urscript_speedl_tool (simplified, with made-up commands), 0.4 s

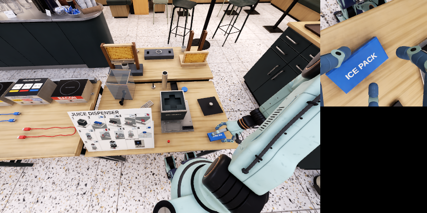R 374 685 196, -46 88 -9, -60 -23 77, 78, tips 0 -47 147, 41 23 146, -41 23 147. Base. Camera 739, 0 86 51, 100 0 0

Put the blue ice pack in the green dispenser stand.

speedl(in_tool([-0.005, -0.003, 0.059, 0.00, 0.00, 0.00]), a=5)
rq_move(114)
set_thumb([0.000, 0.000, 0.000])
set_index([0.000, 0.000, 0.000])
set_middle([0.000, 0.000, 0.000])
set_base([0.000, 0.000, 0.000])
